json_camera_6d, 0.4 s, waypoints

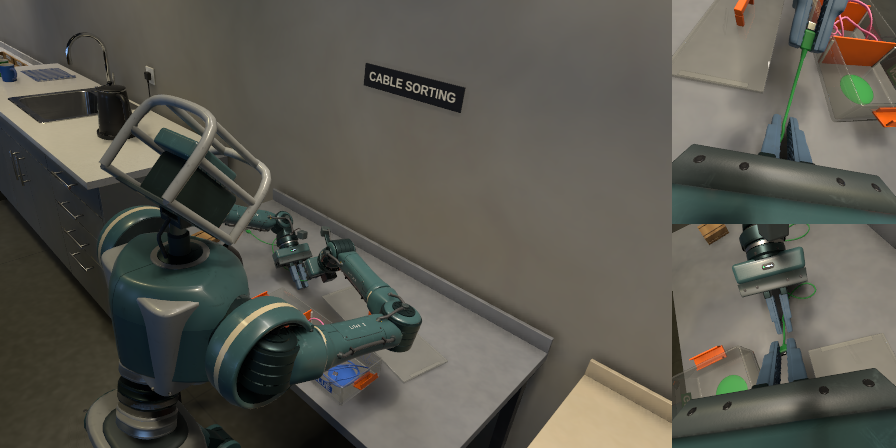R -67 147 1427, -38 37 85, 86 -20 47, 10. L -104 186 1510, 34 91 -24, -86 20 -47, 10. Base. Camera 917, 7 -88 -48
{"right": {"position": [-0.067, 0.147, 1.427], "rotation": [-0.346, -0.906, 0.244, 0.860, -0.201, 0.470], "gripper": 0.010}, "left": {"position": [-0.104, 0.186, 1.510], "rotation": [0.383, -0.363, -0.849, -0.860, 0.195, -0.472], "gripper": 0.010}, "base": [0.000, 0.000, 0.000]}

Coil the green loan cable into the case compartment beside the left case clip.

{"right": {"position": [-0.005, 0.103, 1.300], "rotation": [-0.285, -0.952, 0.108, 0.853, -0.201, 0.483], "gripper": 0.000}, "left": {"position": [-0.100, 0.199, 1.510], "rotation": [0.569, 0.022, -0.822, -0.802, 0.236, -0.548], "gripper": 0.010}, "base": [0.000, 0.000, 0.000]}
